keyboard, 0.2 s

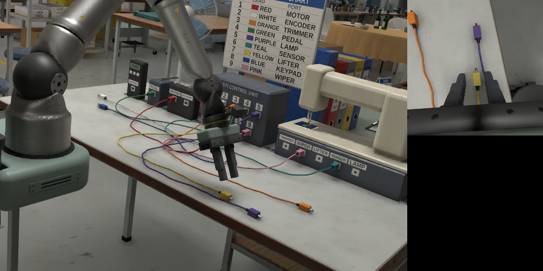R 132 499 1199, 35 86 -36, -72 0 -70, 30. Base. Camera 1364, 4 32 95, 99 -14 0

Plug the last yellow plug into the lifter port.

> a3 f26 w1 i1
